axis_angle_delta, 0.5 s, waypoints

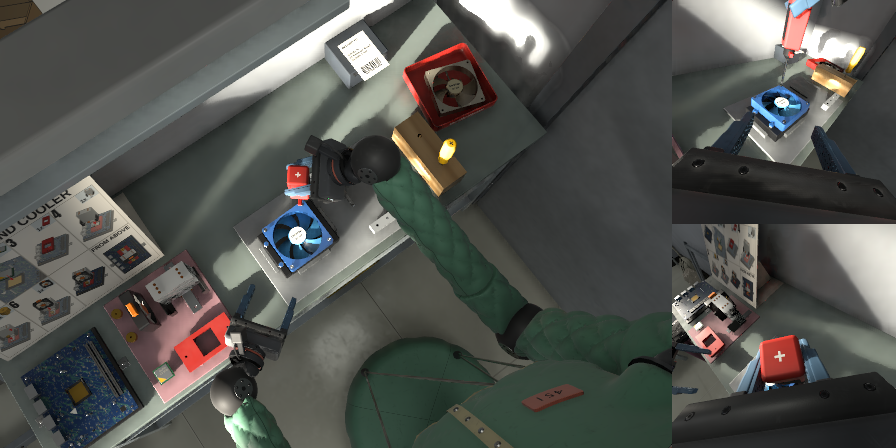R 668 66 1054, 41 63 -67, 84 -54 0, 42. L 497 220 946, 63 -68 -38, -74 -67 0, 80. Base. Camera 330 166 2135, 19 -12 -97, -50 -87 0

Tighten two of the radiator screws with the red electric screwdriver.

right position: 0.1 0.1 -0.8; rotation: -0.88 0.46 -0.11 0.3; gripper: 3.1
left position: 0.1 0.0 -0.1
base: 0.0 0.0 0.0
